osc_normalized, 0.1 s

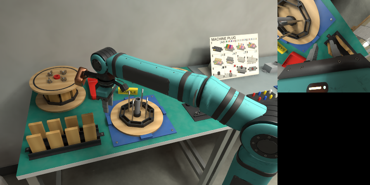R 609 165 168, 0 0 -100, -60 80 -1, 39. Camera 38 474 728, 61 -51 -60, -61 -79 5

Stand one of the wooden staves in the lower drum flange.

[-0.004, 0.078, -0.012, -0.013, -0.001, 0.110, 0.29]
